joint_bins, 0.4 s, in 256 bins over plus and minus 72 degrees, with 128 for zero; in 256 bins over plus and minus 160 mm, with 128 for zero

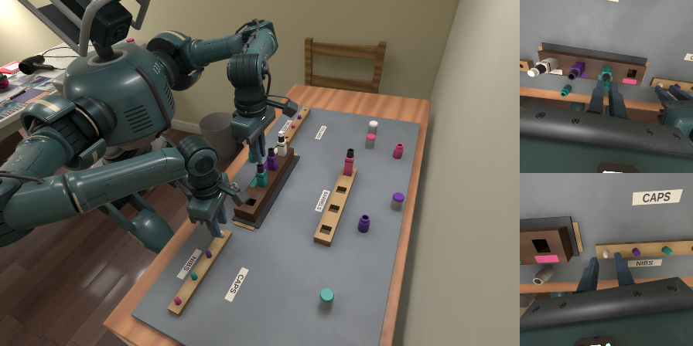R joints 110 47 -110 110 -78 81 49, 429 -200 66, -1 0 -100, 17 -99 0, 28. L joints 103 6 -86 77 102 -98 -113, 461 -32 155, 0 1 -100, -9 -100 -1, 10. Torso joints 292. Base. Camera 752 -512 604, -39 63 -67, 89 43 -11

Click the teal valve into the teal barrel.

130 129 129 128 130 130 127 65 127 129 128 130 127 129 129 0 128 128 128 128
